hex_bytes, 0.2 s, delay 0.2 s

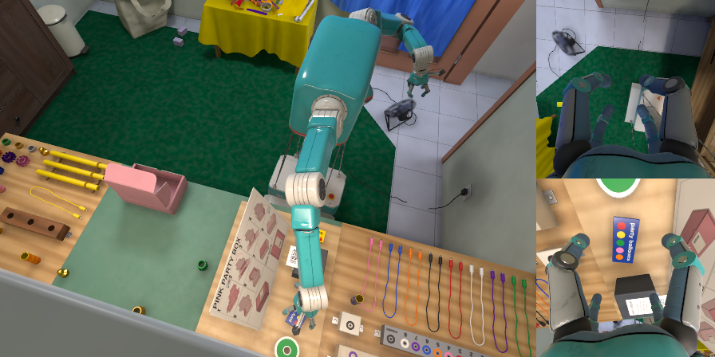R 130 1104 108, 0 100 -1, -32 0 95, 118, tips 0 -66 123, 66 0 123, 0 65 123, -66 0 123. L 716 1100 1051, 31 95 -1, 54 -18 -82, 54, tips 0 34 123, 33 0 123, 0 -33 123, -34 0 124. Base. Camera 1253, 1 88 47, 100 -1 0

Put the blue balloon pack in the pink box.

8058029A58008008000FB800800800800800800800800800800800800800800800800800800939800800800800800800800800800800800800800800800
